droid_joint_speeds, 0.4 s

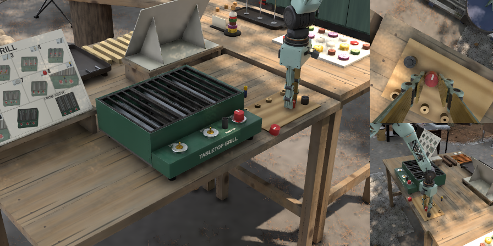R joints 20 46 106 0 28 -41, 742 -260 40, 0 0 -100, -35 94 0, 35. Torso joints 148. Base. Camera -402 1243 1043, 66 -55 -51, -65 -76 -2

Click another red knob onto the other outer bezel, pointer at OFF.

[-0.09, -0.23, 0.03, -0.02, 0.19, -0.23, 0.85, 0.000, 0.000, 0.000, 0.000]
